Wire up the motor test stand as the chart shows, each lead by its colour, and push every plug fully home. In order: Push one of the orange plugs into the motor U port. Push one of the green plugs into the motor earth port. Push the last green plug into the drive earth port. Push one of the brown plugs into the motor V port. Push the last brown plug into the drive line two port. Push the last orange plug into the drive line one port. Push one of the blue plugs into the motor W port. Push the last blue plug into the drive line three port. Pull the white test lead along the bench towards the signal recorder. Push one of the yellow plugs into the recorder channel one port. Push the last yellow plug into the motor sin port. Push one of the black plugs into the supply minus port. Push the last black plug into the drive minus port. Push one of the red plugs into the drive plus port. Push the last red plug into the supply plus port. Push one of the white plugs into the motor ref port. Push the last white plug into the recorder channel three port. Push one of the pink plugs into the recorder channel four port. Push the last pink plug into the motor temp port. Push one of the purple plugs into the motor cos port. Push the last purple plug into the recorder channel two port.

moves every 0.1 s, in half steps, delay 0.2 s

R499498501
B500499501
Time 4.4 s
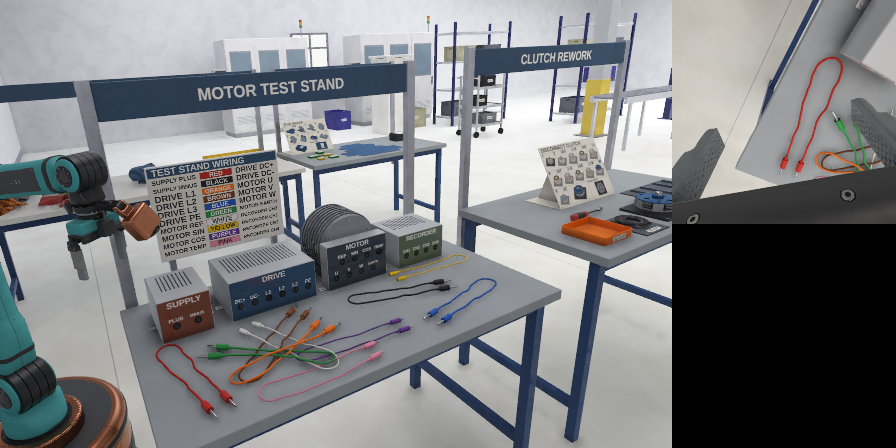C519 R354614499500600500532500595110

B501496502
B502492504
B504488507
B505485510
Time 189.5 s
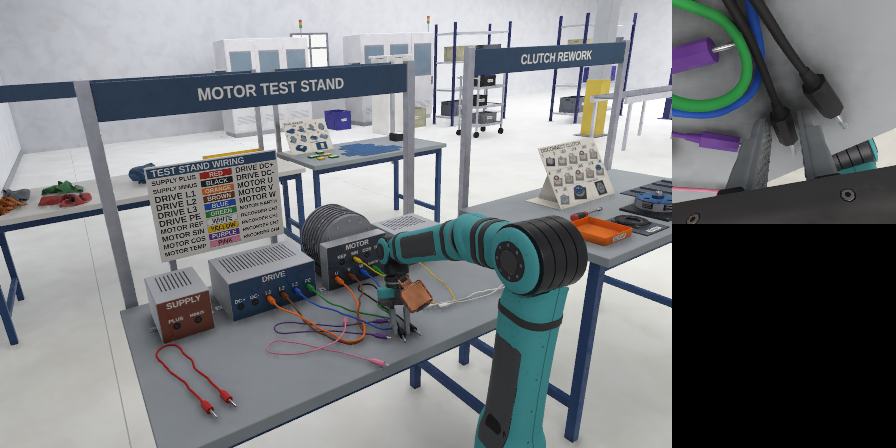C519 R534686527503594465599500510016

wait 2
R500490497500500497500
R500478497
R499456499500506497500
R494438500500516500500
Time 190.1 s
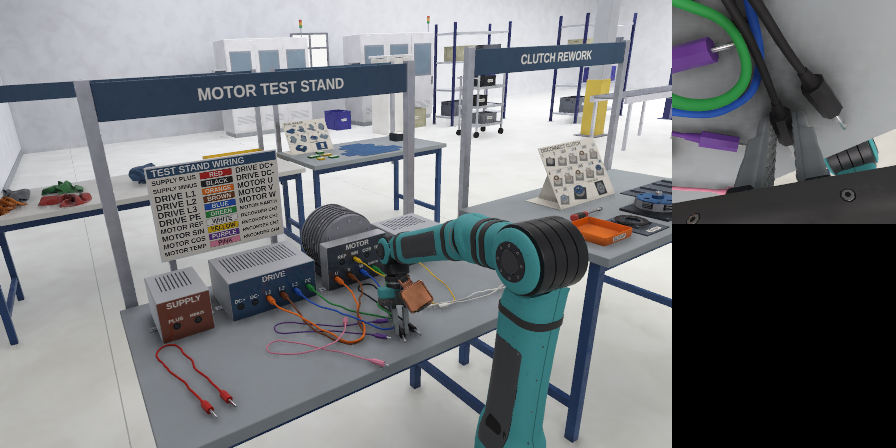C519 R534686527503594466599500510015

R490420501500530500500
R484408501500542500500
R479400503500554500500
R476398503501564501500
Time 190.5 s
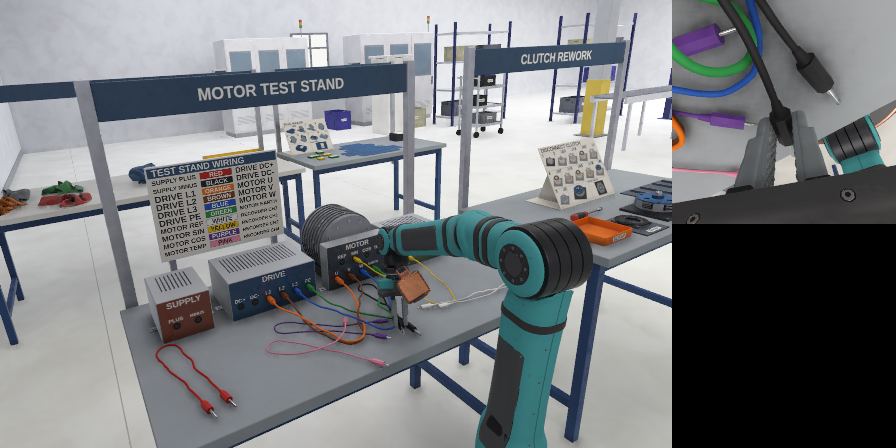C519 R533678527502594466600499503015

R474400504501570501500
R474400504501572501500
R473402505501574501500
R474404507500574500500
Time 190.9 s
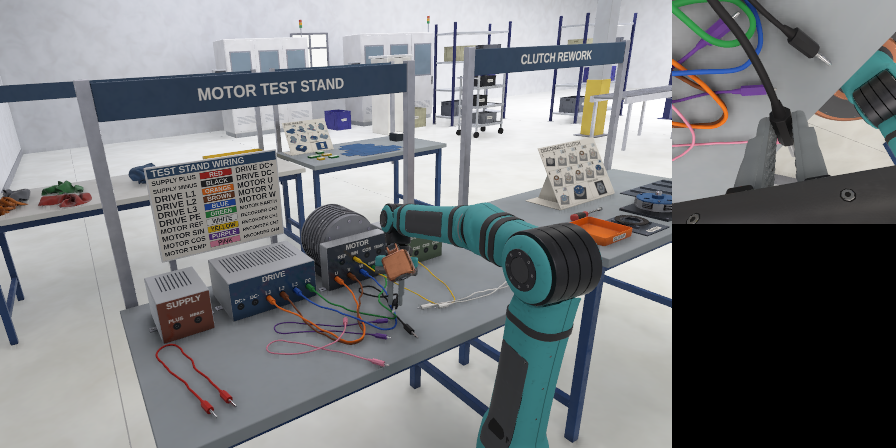C519 R530661528491594468595499469015

R474406507500574500500
R477406507501572501500
R477406507501572501500
R477406507501572501500
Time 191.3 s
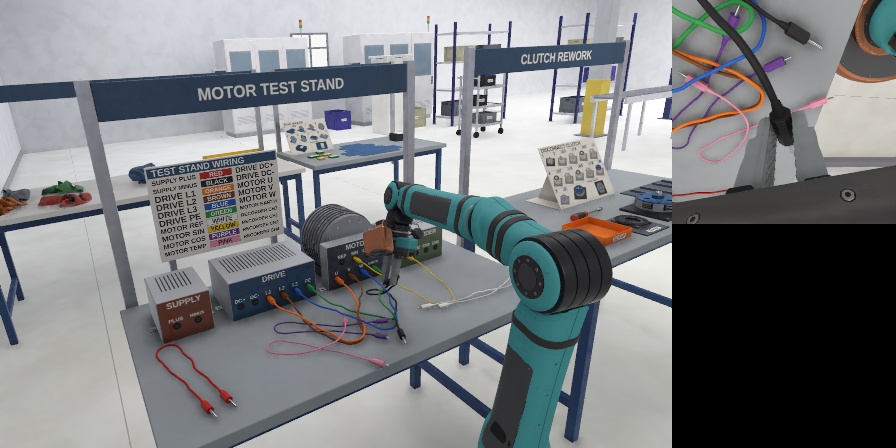C519 R525646529479594474574499433015

R477408507501574501500
R478408509503574500500
R480408507503574500500
R480406507501572501500
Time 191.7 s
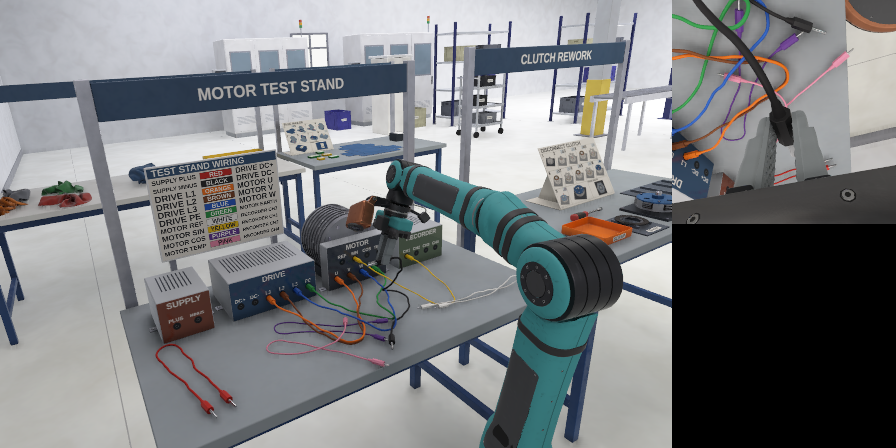C519 R522633530471594484546499411015

R477408507501572501500
R474406504501568501500
R462400494500560500500
R449394484501548499500
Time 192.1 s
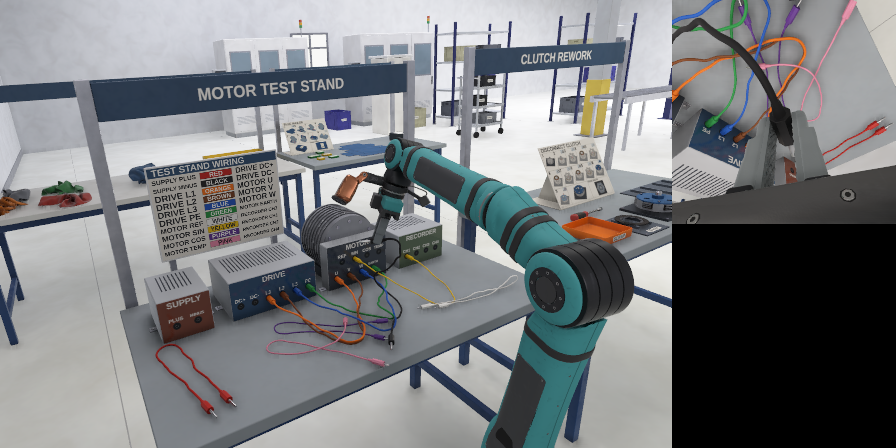C519 R518616532467594499500500400015

R427386472501532499500
R410382459501520501500
R397380450
R388386447
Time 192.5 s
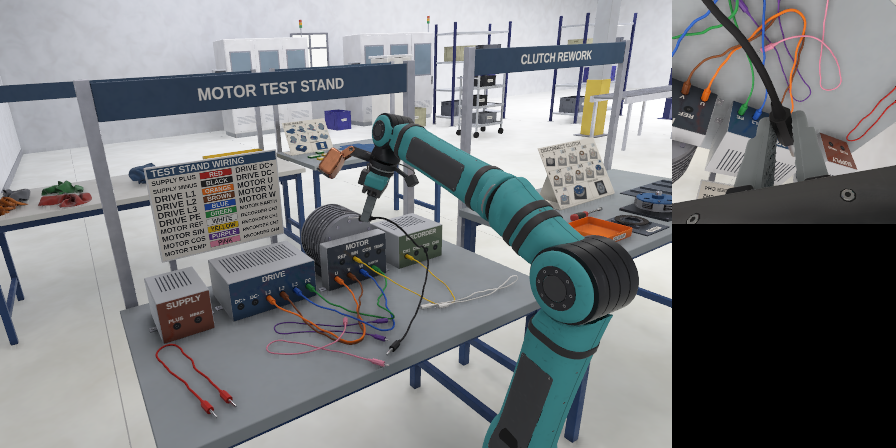C519 R510599531469595510471500404015

R384416451499504501500
R381456459499508501500
R380512473499512501500
R379558482500516500500
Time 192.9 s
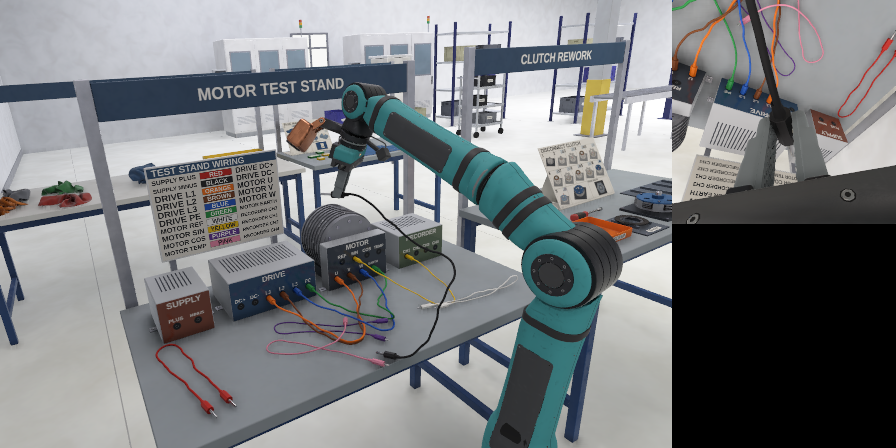C519 R495583524470595512466501406015

R379598493500520500500
R380620497500522500500
R380632500500522500500
R378636501500524500500
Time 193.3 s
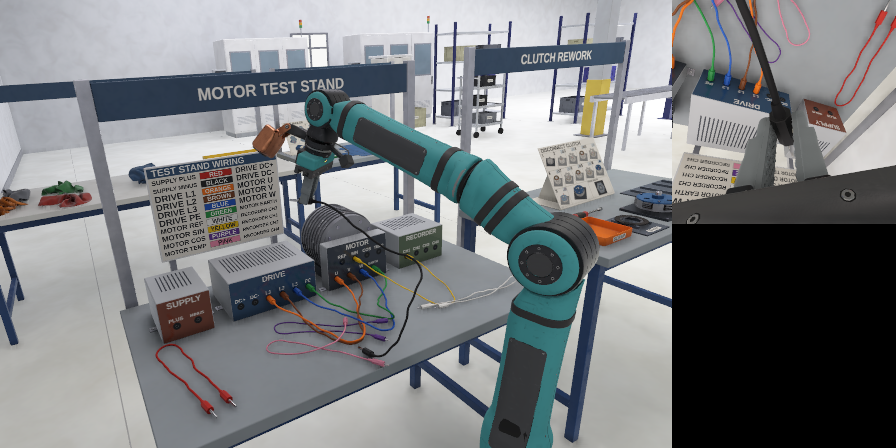C519 R473587520471595514458500409015

R378638501500524500500
R378638501500524500500
R381638502499524501500
R381638502500524500500
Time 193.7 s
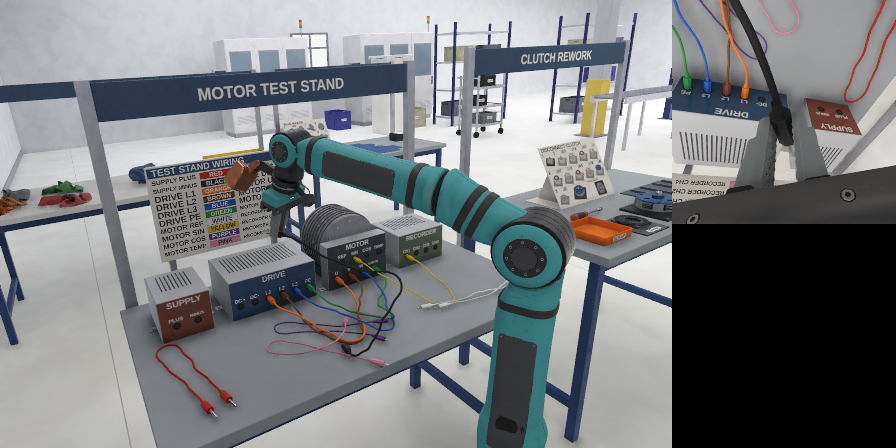C519 R452608521474595518445501416015

R382638503500524500500
R382638503501524501500
R382638503501524501500
R389630502499522501500
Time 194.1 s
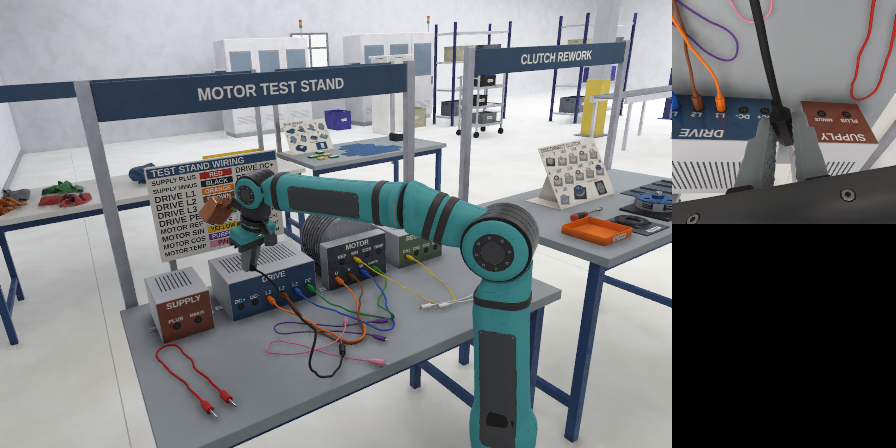C519 R432631521477595521434501425015

R421592501500516500500
R459550499
hold
R501500499
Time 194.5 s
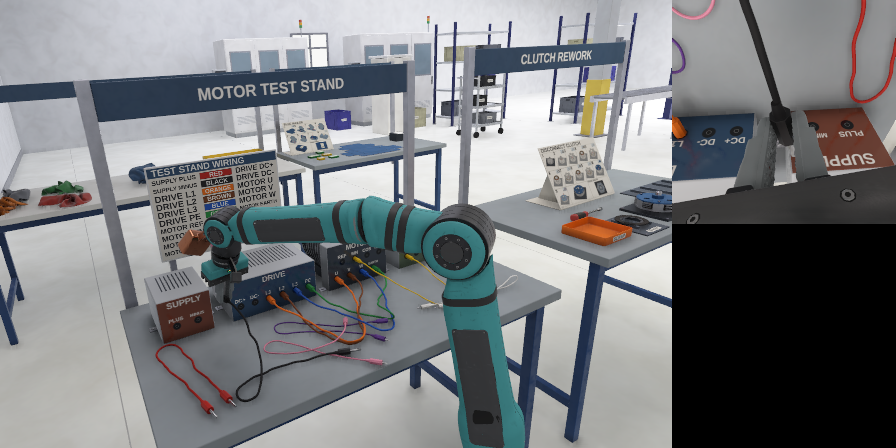C519 R414652522480595523425501434015

hold
hold
hold
hold
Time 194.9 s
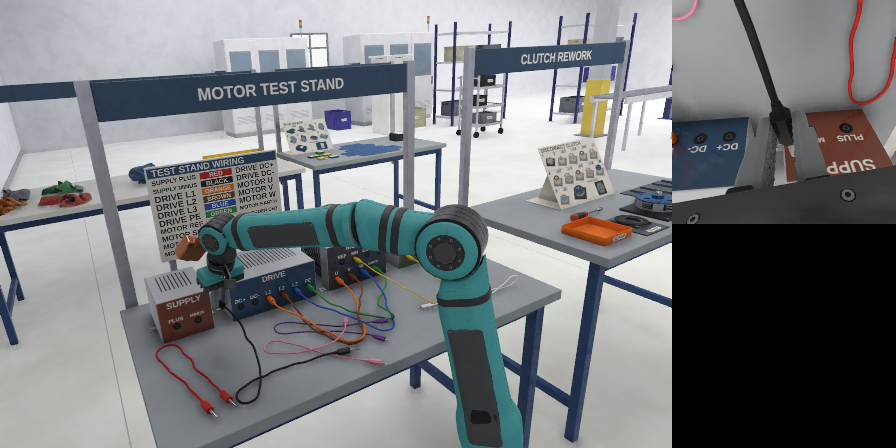C519 R412654522480595524424501435015

R504496502
hold
hold
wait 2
R470538503500512500500
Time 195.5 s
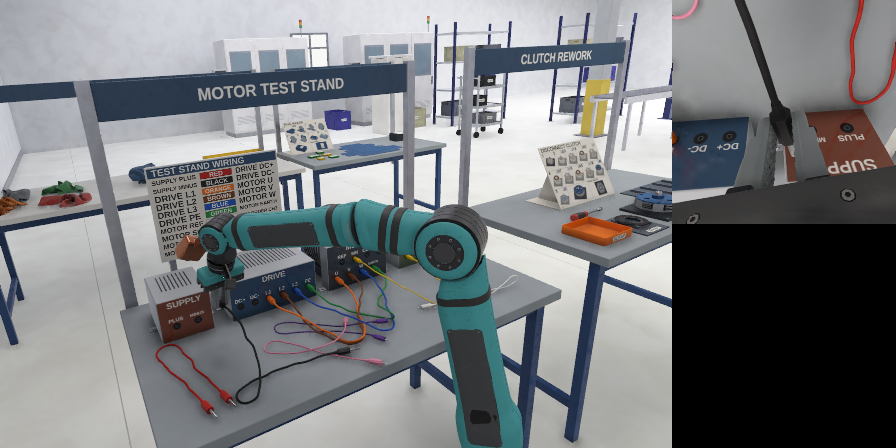C519 R412654522480595524424501435015

R439576506500522500500
R418606514500526500500
R425602521500524500500
R445580525500518503500
R461558529500512503500
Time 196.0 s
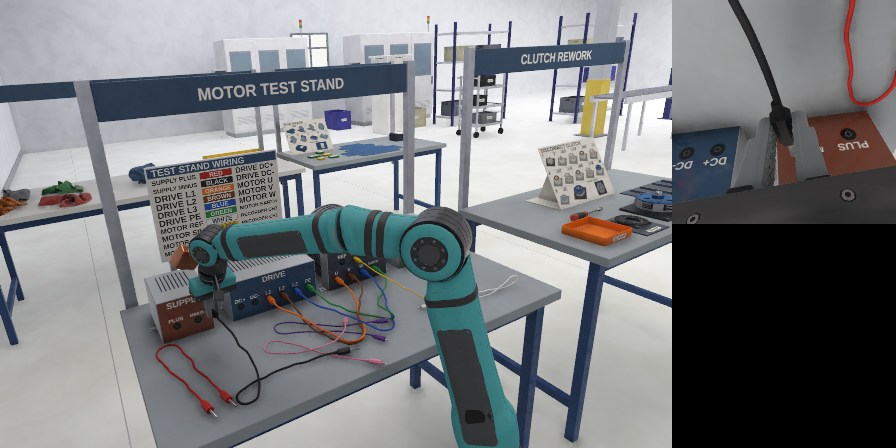C519 R406662523482595525420501440015

R476538524
R486522518
R495510510
hold
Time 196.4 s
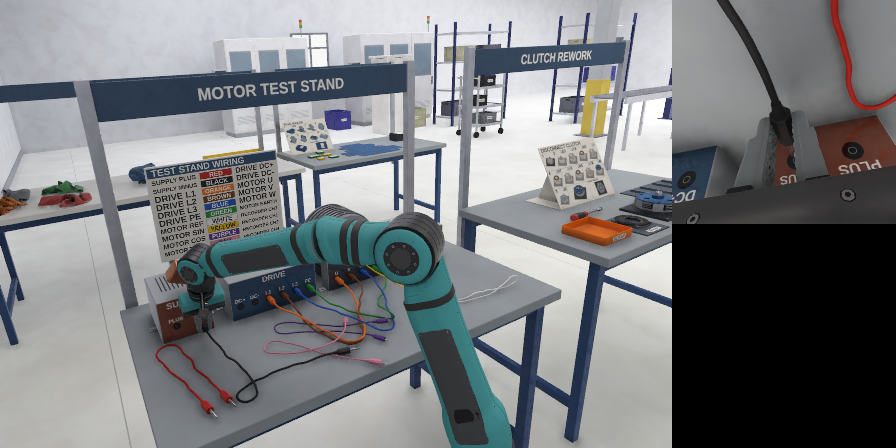C519 R396676528484595527414500449015

R501498501
hold
hold
R501494499500502500505
R501490499
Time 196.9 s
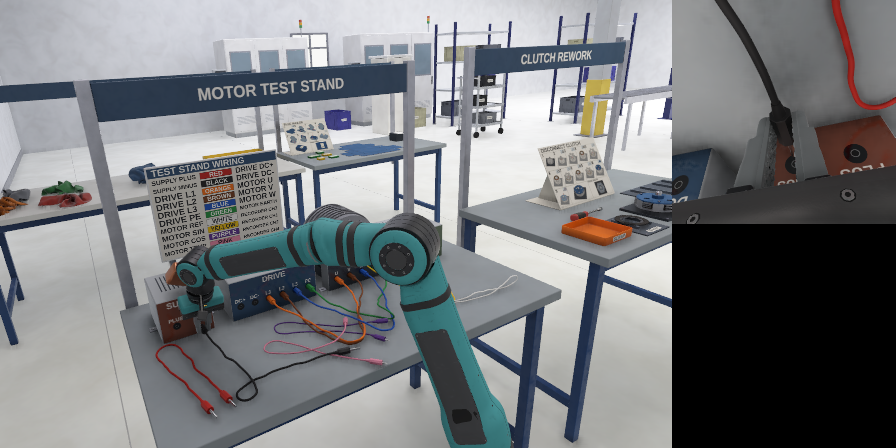C519 R395678529484595527414500449015

R501490501500504500500
R500492506
R495494510
R495496512
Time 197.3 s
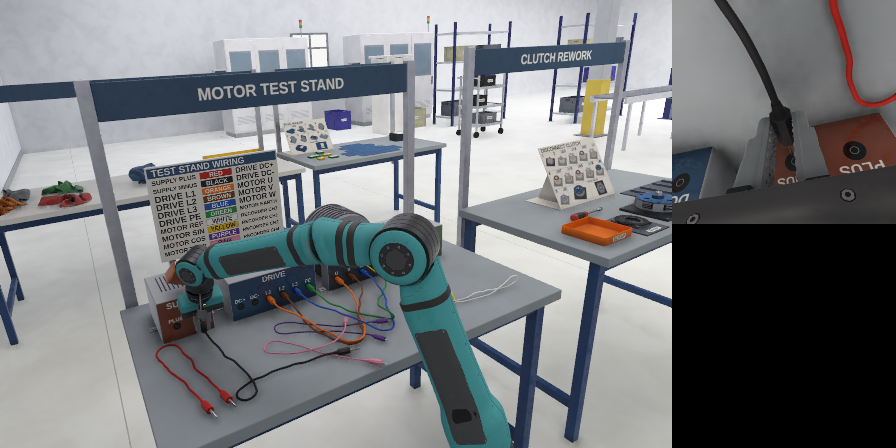C519 R395677529485595527413500450016

R495496512
R495496512
R495496512
R495496512
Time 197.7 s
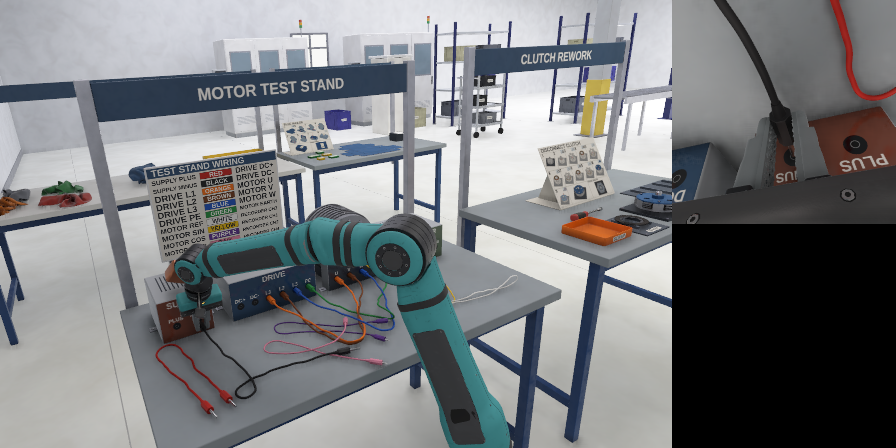C519 R394677531485595527413500451016

R495496512
R494496514
R494496514
R492498515
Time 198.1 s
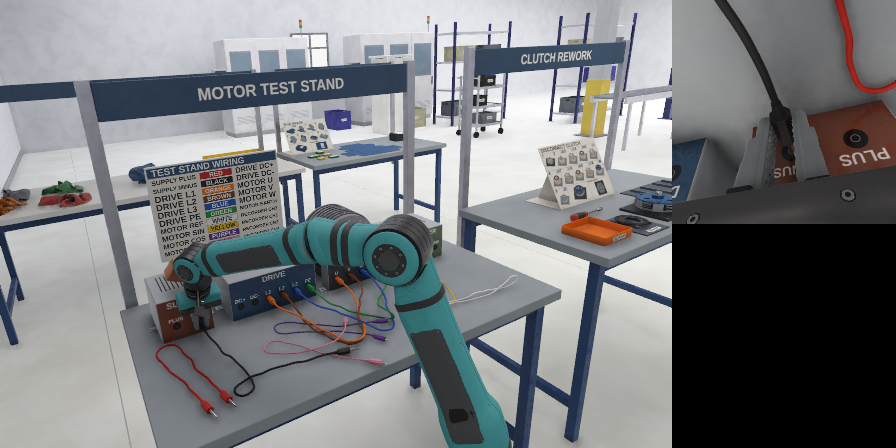C519 R393677533485595527413500451016

R492498518
R490498519
R490496519
R492496518
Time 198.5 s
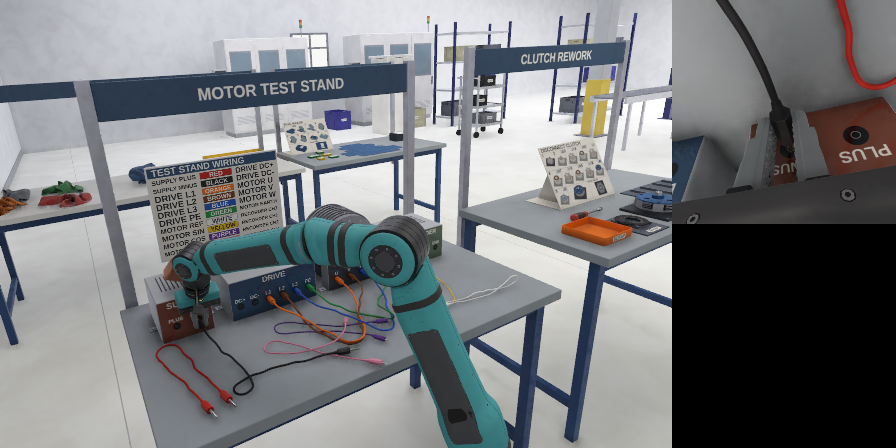C519 R392677535486595526413501451016

R489496521
R486496523
R489494521
R494494514
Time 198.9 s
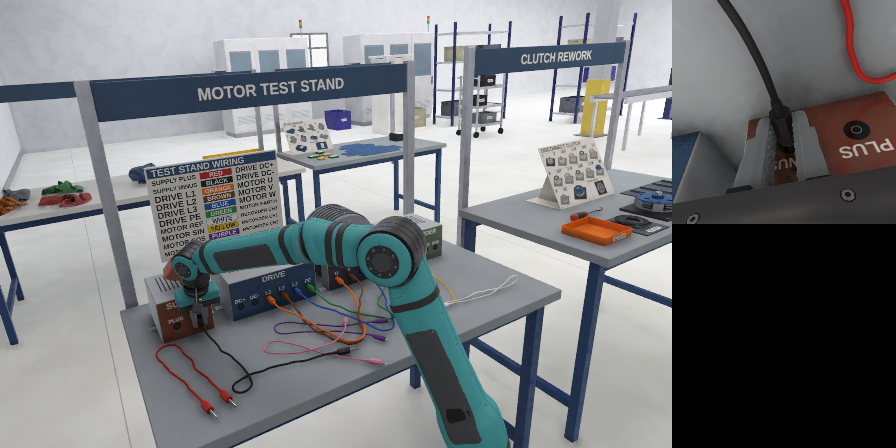C519 R391677536486596526413501451016

hold
hold
R498496504503500500490
R500496503501500499500
R500496500
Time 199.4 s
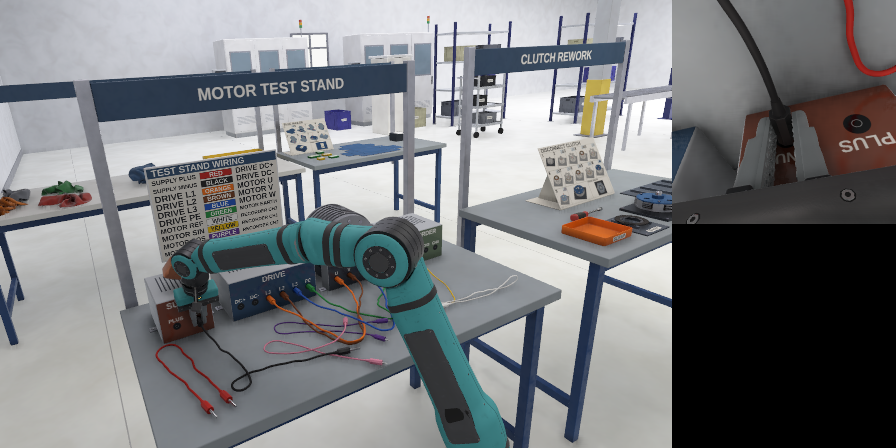C519 R390677538486596526413501451016

R501496501500500500511
hold
hold
hold
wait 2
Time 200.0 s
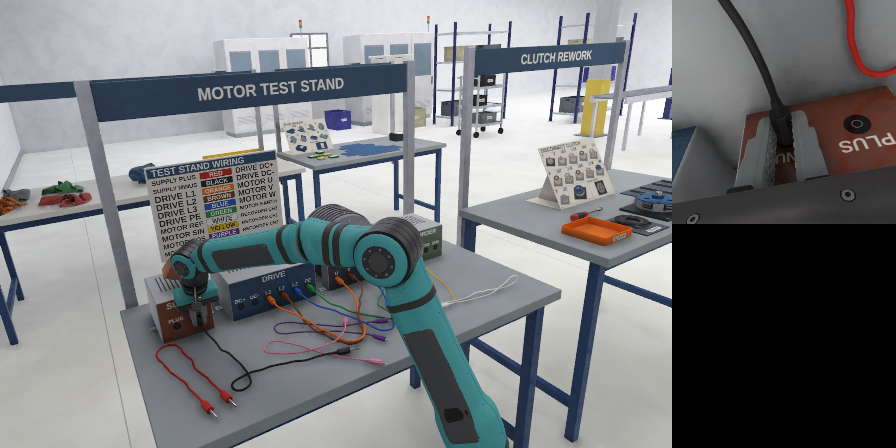C519 R390677538487596526413501450015

hold
hold
hold
R501498499
R500498497
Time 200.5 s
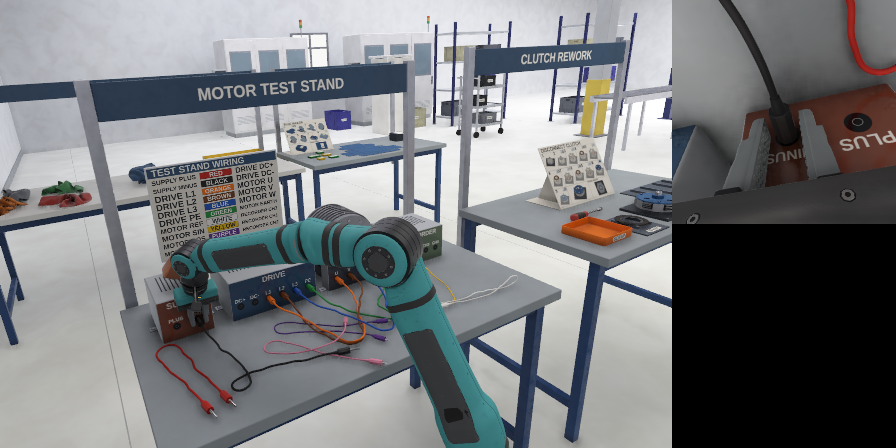C519 R390677538487596526413501450026

hold
hold
hold
R504484496
R508470491500502503494
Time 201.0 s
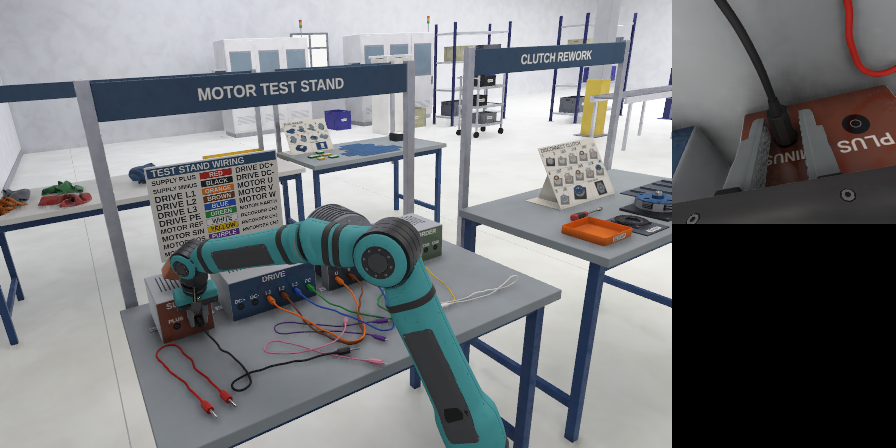C519 R390677538487596526413501450026

R519448483500506503500
R535436477500514503500
R564440473503528503500
R588456470505542503500
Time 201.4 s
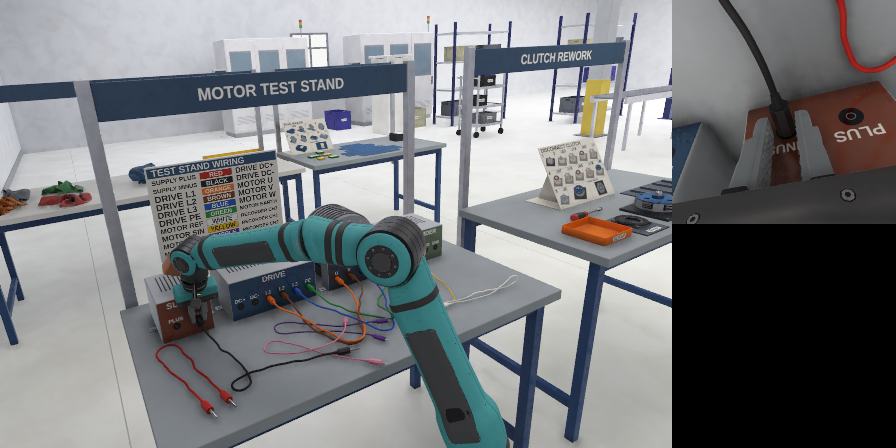C519 R391672536486596526412500452020

R611474468507556502500
R624486468507562502500
R631494467508566500500
R632496465508568500500
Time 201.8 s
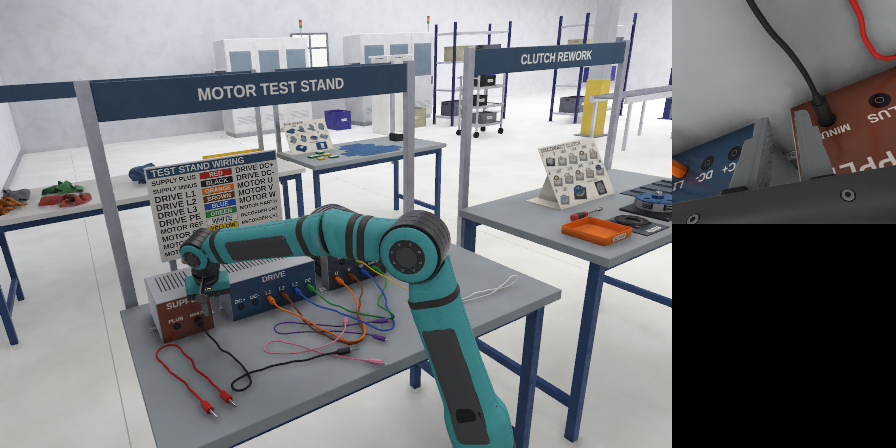C519 R405666531491595531403500474020

R631498464509570498500
R631498464509570498500
R631498464507568496500
R633498462507568496500
